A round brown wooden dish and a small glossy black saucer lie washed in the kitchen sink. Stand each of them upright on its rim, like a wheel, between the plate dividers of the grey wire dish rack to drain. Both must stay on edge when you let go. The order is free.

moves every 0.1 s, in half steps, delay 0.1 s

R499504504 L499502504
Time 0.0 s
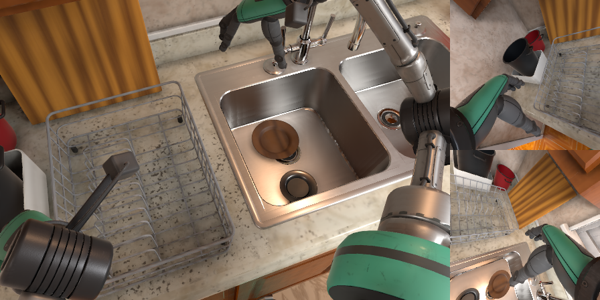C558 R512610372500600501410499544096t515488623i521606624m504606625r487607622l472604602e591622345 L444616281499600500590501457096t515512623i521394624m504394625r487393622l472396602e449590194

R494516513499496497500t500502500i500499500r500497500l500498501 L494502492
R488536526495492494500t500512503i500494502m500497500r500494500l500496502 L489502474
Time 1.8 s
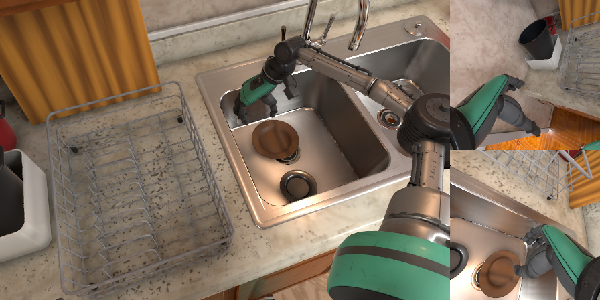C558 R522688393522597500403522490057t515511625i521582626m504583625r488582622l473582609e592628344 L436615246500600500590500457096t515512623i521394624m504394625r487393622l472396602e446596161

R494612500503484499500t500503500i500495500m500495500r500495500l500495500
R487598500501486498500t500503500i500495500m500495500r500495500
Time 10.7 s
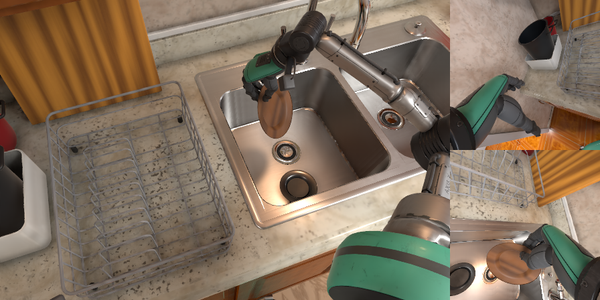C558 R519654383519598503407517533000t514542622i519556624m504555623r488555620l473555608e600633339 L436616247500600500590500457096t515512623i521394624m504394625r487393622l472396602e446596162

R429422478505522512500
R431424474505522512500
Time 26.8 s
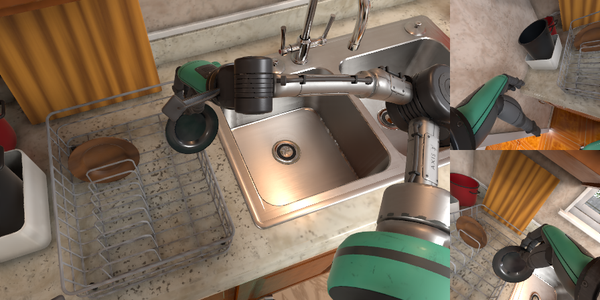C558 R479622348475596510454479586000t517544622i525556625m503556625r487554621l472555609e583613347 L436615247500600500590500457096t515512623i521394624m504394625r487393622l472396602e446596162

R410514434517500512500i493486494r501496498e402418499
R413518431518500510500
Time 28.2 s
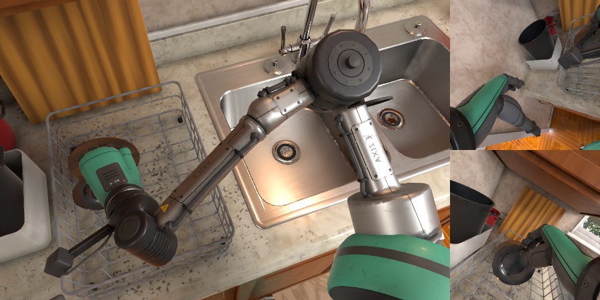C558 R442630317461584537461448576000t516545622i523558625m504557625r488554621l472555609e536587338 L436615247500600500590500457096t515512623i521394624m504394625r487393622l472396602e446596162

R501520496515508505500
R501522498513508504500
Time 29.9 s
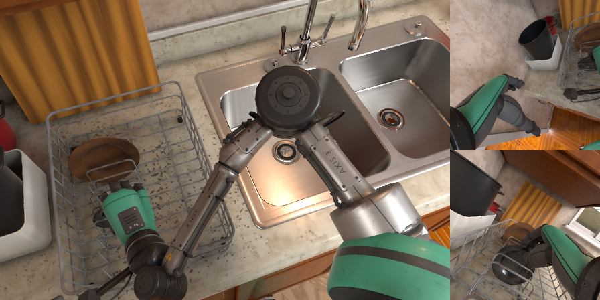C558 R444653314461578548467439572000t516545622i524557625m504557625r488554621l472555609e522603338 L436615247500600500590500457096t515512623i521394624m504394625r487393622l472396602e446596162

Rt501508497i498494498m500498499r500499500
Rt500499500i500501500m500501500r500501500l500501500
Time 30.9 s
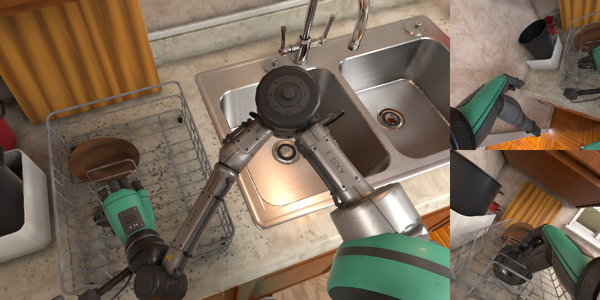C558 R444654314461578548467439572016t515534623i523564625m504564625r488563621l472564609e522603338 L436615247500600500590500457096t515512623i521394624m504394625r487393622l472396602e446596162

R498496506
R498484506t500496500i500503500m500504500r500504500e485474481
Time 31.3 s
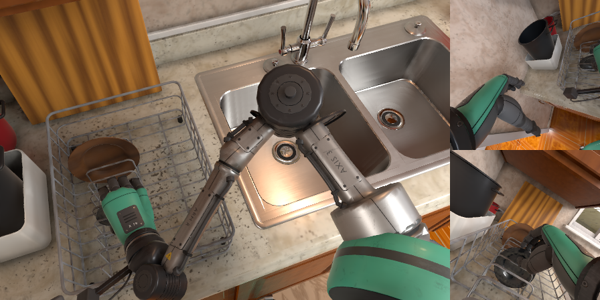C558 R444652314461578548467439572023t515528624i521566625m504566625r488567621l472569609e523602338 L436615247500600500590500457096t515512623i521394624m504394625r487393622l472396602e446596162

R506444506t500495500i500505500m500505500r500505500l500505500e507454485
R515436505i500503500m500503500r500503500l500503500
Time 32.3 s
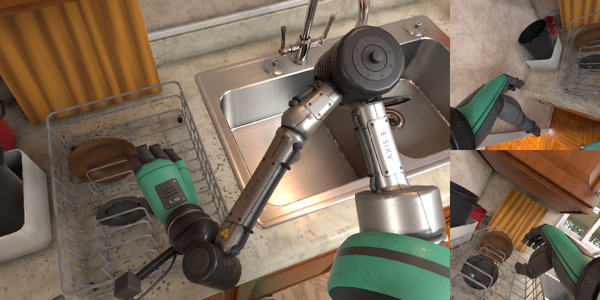C558 R465629315460578548467439572050t515515624i521579625m504580625r488580622l472582609e545589342 L436615247500600500590500457096t515512623i521394624m504394625r487393622l472396602e446596162

R498504506
hold
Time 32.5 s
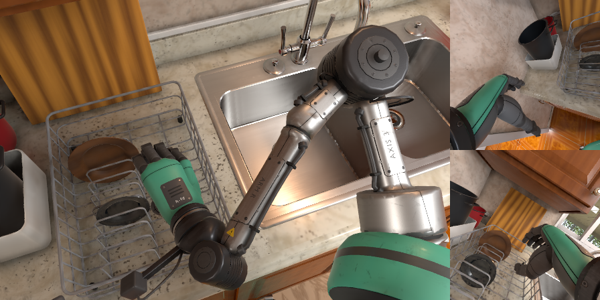C558 R466629315461578548467439572052t515514624i521580625m504581625r488581621l473583609e546589342 L436615247500600500590500457096t515512623i521394624m504394625r487393622l472396602e446596162

hold
hold
hold
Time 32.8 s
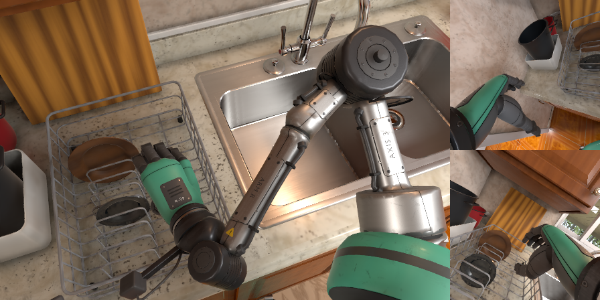C558 R466629315461578548467439572052t515514624i521580625m504581625r488581621l473583609e546589342 L436615247500600500590500457096t515512623i521394624m504394625r487393622l472396602e446596162

R498502508
hold
hold
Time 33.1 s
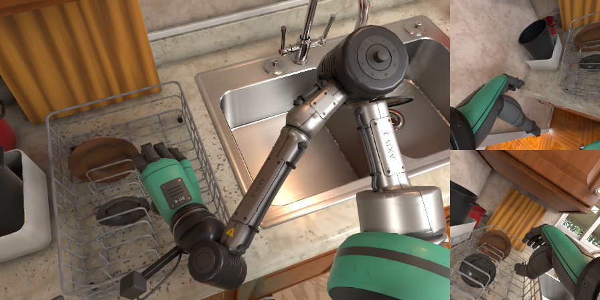C558 R466629315461578548467439572052t515514624i521580625m504581625r488581621l473583609e546589342 L436615247500600500590500457096t515512623i521394624m504394625r487393622l472396602e446596162

hold
hold
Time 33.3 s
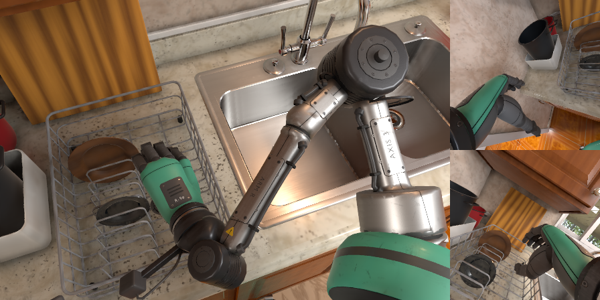C558 R466629315461578548467439572052t515514624i521580625m504581625r488581621l473583609e546589342 L436615247500600500590500457096t515512623i521394624m504394625r487393622l472396602e446596162

hold
hold
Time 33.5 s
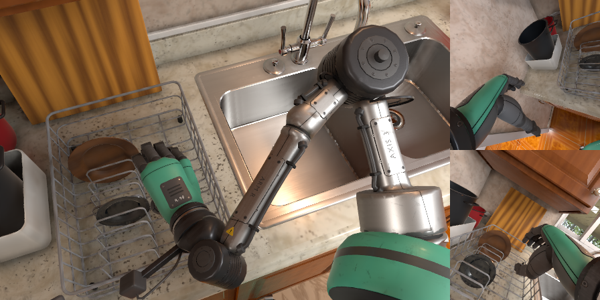C558 R466629315461578548467439572052t515514624i521580625m504581625r488581621l473583609e546589342 L436615247500600500590500457096t515512623i521394624m504394625r487393622l472396602e446596162

hold
hold
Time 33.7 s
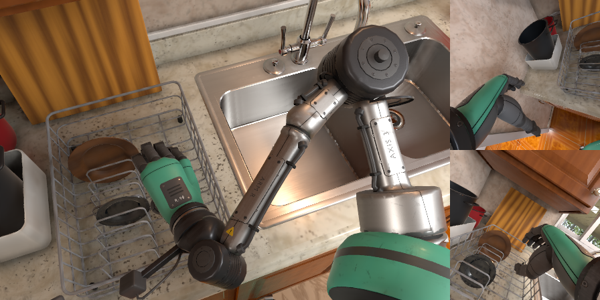C558 R466629315461578548467439572052t515514624i521580625m504581625r488581621l473583609e546589342 L436615247500600500590500457096t515512623i521394624m504394625r487393622l472396602e446596162

hold
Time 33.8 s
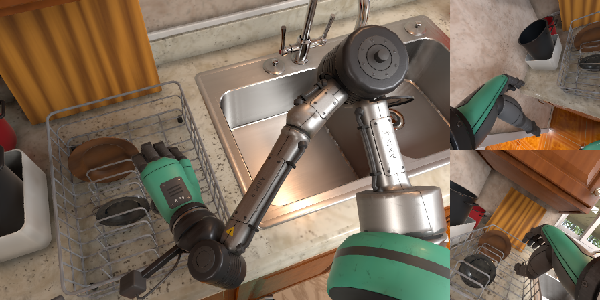C558 R466629315461578548467439572052t515514624i521580625m504581625r488581621l473583609e546589342 L436615247500600500590500457096t515512623i521394624m504394625r487393622l472396602e446596162

hold
hold
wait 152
done
